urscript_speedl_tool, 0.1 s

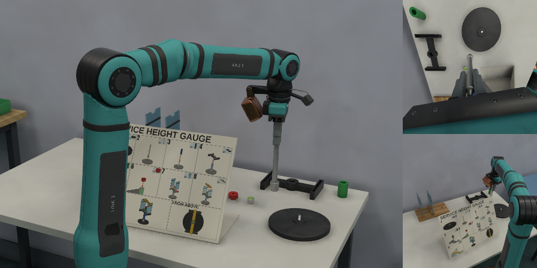R 223 601 1641, -1 100 1, -22 1 -97, 15. Camera 840, 0 34 94, 100 0 0

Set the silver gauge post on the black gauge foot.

speedl(in_tool([0.145, 0.153, 0.029, -0.02, -0.02, -0.39]), a=5)
rq_move(254)
